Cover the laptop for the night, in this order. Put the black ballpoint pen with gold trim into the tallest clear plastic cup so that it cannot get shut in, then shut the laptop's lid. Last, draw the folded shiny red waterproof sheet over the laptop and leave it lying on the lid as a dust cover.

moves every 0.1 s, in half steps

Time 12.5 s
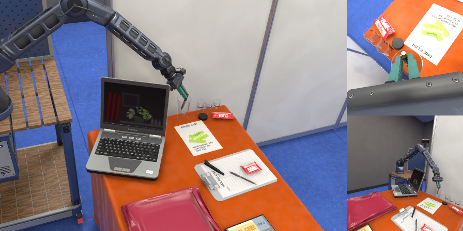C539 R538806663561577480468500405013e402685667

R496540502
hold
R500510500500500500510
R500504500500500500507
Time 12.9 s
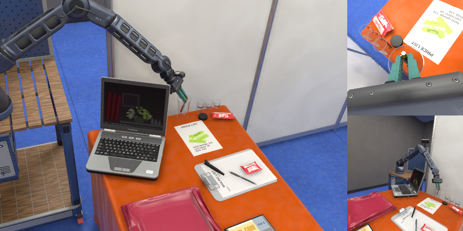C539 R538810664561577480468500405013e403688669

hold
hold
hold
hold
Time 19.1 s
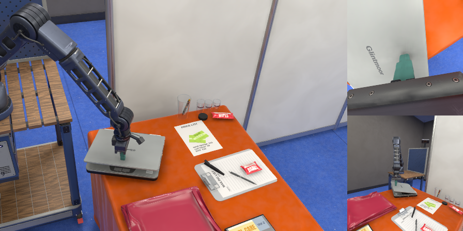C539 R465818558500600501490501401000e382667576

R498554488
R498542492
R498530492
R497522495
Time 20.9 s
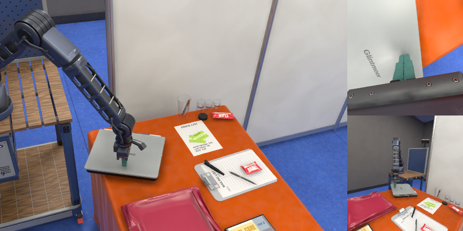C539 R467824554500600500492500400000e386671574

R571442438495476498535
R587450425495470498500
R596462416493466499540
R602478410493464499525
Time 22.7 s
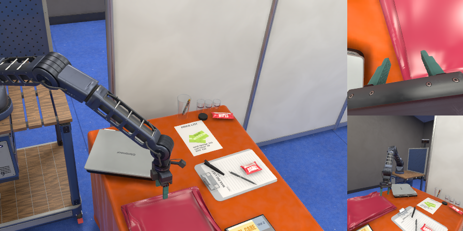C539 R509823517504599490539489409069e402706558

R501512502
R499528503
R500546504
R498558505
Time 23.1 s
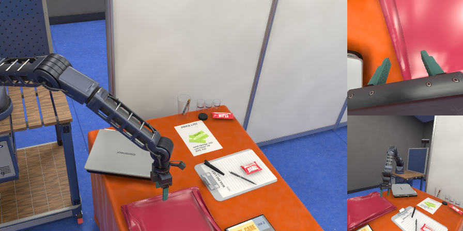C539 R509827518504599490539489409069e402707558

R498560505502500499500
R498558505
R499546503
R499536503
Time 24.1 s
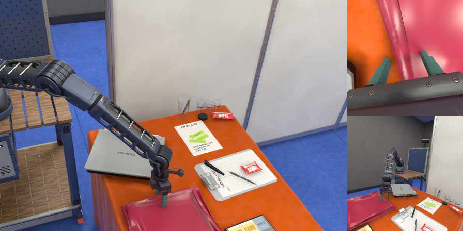C539 R509837518504599491539490408069e405714557

R500504500500500500460
R500504500500500500460
R500504500500500500460
hold
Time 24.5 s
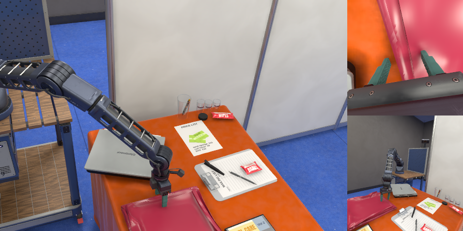C539 R509838518504599491539490408069e405714557

hold
R498502501501500502460
R499504503501500502490
R499506503501500502493
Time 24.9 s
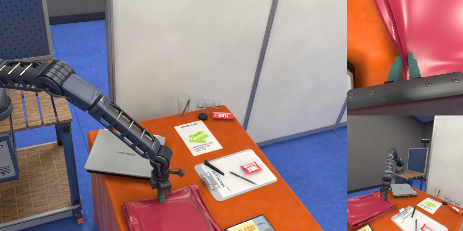C539 R509837518504599490539489408015e405714557

R499508503501500502493
R499508503503500501493
hold
hold
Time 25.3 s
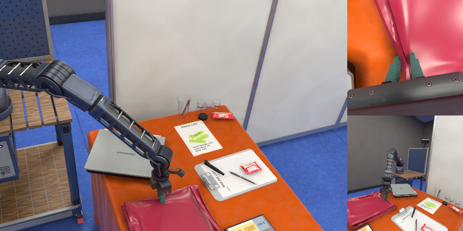C539 R509837518504599490539490408021e405714557

R498506501500500500490
R500508500500500500490
R500508500500500500490
R498508501500500500493
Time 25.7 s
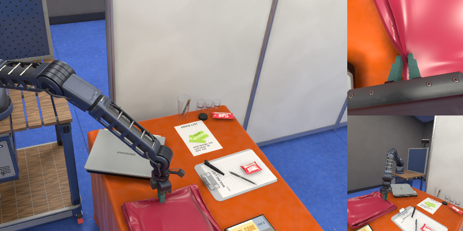C539 R510837518504599490539489408012e405714557

R499506503501500502493
R499508503501500502495
R498508501
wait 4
R502486495499500498500
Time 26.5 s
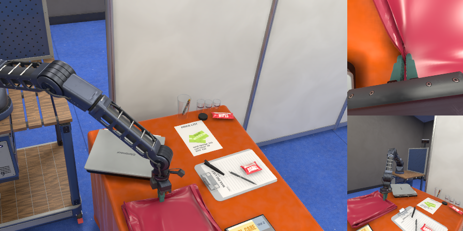C539 R509837518504599490539489408007e405714557

R504468491496498497500
R507444483494498497500
R508424477491498496500
R510404472488500495500
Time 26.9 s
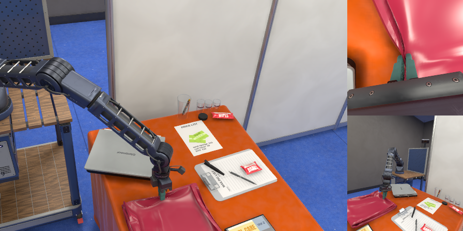C539 R510831516505599487539486409006e404710558

R514388466487500493500
R516378462485500492500
R520378456485500492500
R521378450485500492500
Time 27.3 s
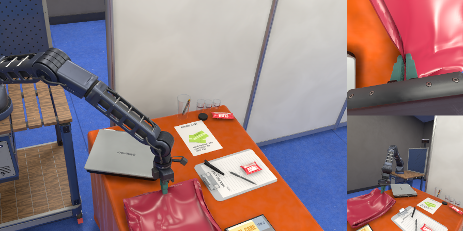C539 R512816511508598481539480410006e401702560

R523382445483500493500
R525384437483500493500
R530390432483500493500
R532394424483500493500
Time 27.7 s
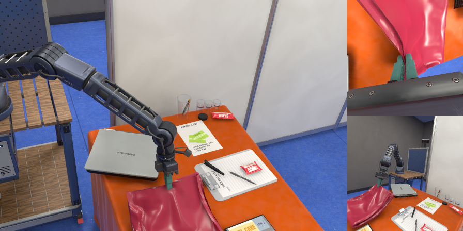C539 R516797501512595472538470412006e400698562

R536400418483500493500
R537406412483500493500
R540412409482500491500
R539418407482500491500
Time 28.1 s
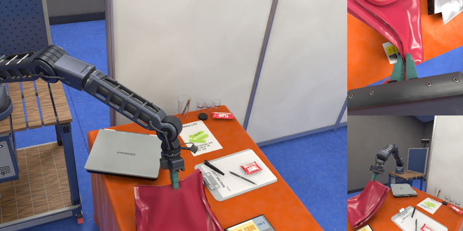C539 R522782489516592464536461415006e401701561

R540418409485500492500
R536410418486500494500
R529404430488500495500
R512398458491502496500
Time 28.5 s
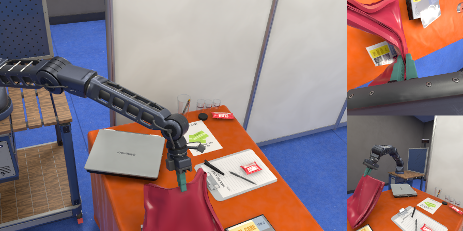C539 R527769475519589457535454419006e405712558

R496396484494504497500
R473406517495508498500
R453418543497510499500
R430444569497516499500
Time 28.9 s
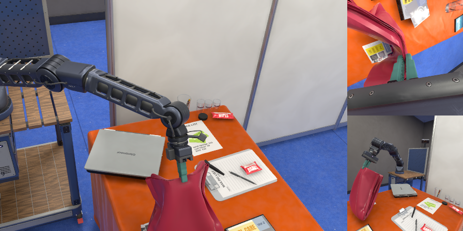C539 R525754475518587454532451419006e403706560

R410466586499520498500
R398486602500522500500
R387496607500524500500
R385502613501524502500
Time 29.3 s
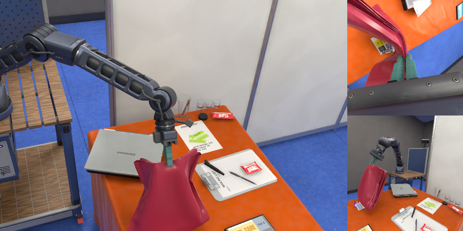C539 R513750487515587452524450417006e391680570

R384504614501526502500
R384504614501526502500
R384506614501526502500
R384504614500526500500
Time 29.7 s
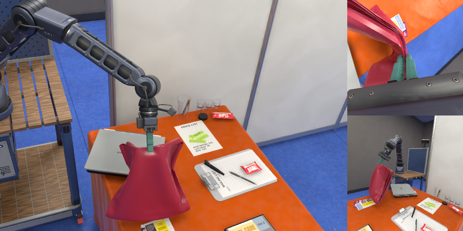C539 R496751504508587451513450414006e380662584

R384504614500526500500
R386504614500526500500
R389506615501524502500
R403512619501522502500
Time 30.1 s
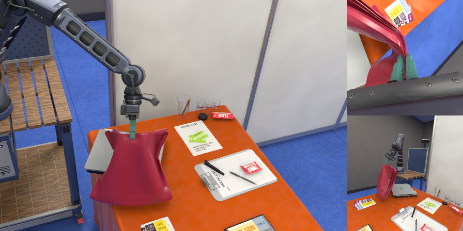C539 R478752521502587450501450413006e370650596

R415518622501520502500
R438526628501516502500
R457534633501512502500
R480544637
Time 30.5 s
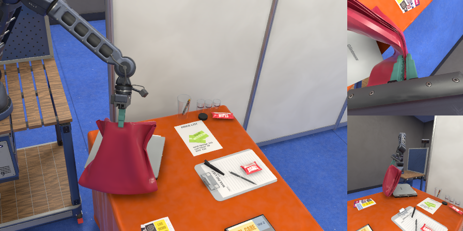C539 R465756543496587451492451413006e363644605

R495556641
R506566639504502500500
R511576637507502501500
R514584633511502499500
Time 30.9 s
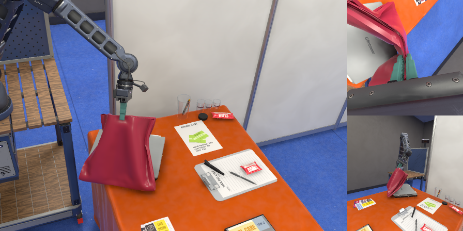C539 R465765564495588452491452413006e365644612

R514594629515502499500
R514600624517500498500
R513606618520500499500
R511612612521500498500
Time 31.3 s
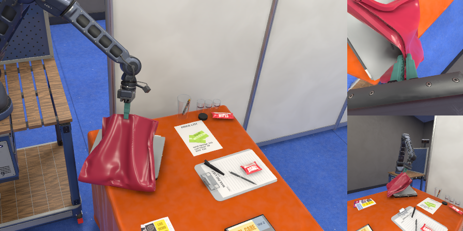C539 R467778581496591458490457410006e372648615

R510614605521500498500
R510616596519500497500
R510616587519500497500
R508616579517500498500
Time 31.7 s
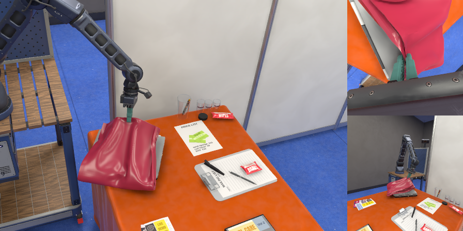C539 R469798598497595468490468406006e381654616

R506610571517500498500
R506602562515500499500
R505592556512500498500
R505580547511500499500
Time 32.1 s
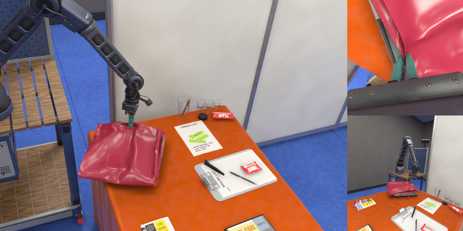C539 R470812607497597475490475404006e390662616

R504566538
R502554530506500499500
R503542523
R501528515
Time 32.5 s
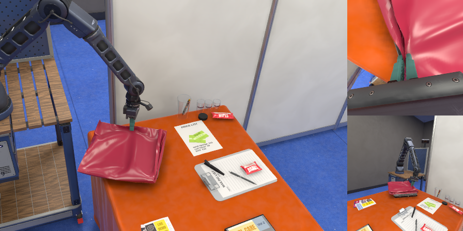C539 R470823613498598479490478403006e395667618

hold
hold
hold
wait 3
R500500500502500499529
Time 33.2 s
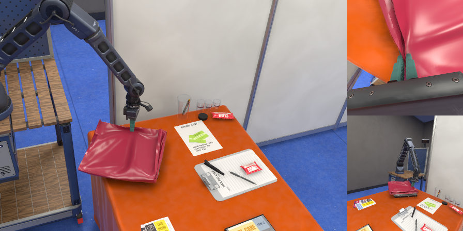C539 R470825615498598479489479403006e396668618

hold
hold
hold
hold
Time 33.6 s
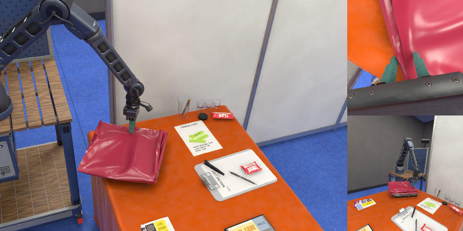C539 R470825615498598480489480403035e396668618

R500500500
R500498500
R499486503
R500470504500500500508
R500450509
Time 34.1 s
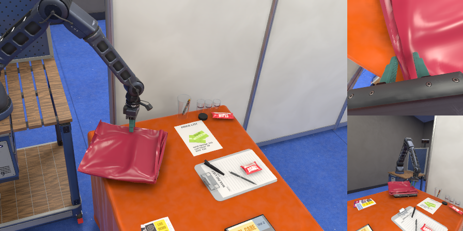C539 R470824615498598480489480403035e395667618

R502432512500500500518
R502414517
R502400521500500500510
R501390524
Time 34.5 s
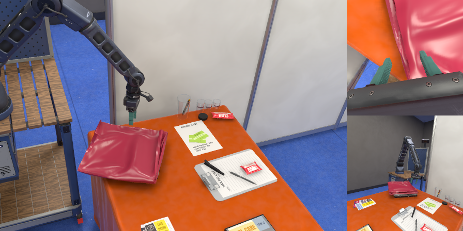C539 R471810618499598480489480403063e389661618

R502390526501500502507
R502400526
R503416523
R501444515
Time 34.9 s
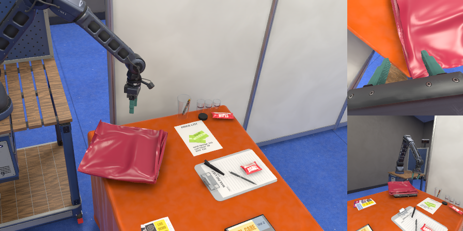C539 R471795621498598480490480403070e381654618

R501468506
hold
R501496502
hold
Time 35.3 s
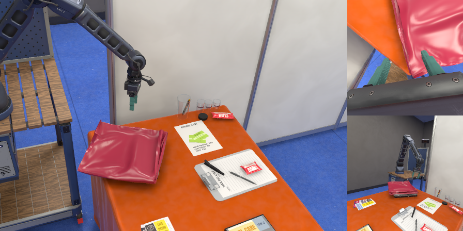C539 R471793622498598480490480403070e379653619

hold
hold
hold
hold
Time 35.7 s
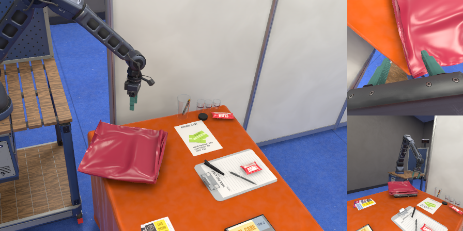C539 R471793622498598480490480403070e379653619

hold
hold
hold
hold
